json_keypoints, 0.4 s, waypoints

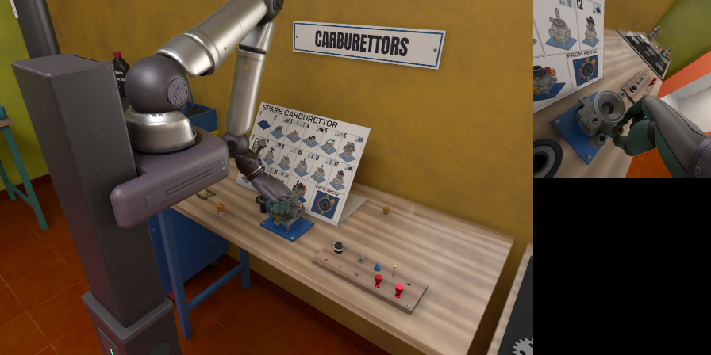R 341 -54 65, 0 0 -100, 26 -97 0, 5, tips 15 32 124, 16 58 126, 7 45 70, -10 42 62, -21 41 55. Base. Camera -316 -592 657, 66 58 -48, 65 -76 -2
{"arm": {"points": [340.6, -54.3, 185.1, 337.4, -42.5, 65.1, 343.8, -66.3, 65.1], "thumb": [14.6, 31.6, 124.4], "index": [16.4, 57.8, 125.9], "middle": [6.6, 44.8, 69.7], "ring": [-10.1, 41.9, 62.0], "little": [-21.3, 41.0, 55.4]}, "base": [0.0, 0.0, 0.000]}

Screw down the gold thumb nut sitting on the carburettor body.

{"arm": {"points": [341.8, -54.4, 185.4, 338.0, -39.6, 65.4, 346.0, -69.3, 65.4], "thumb": [8.2, 28.3, 124.5], "index": [23.0, 61.0, 125.7], "middle": [6.6, 44.7, 68.8], "ring": [-10.2, 41.8, 61.2], "little": [-21.3, 41.1, 55.1]}}
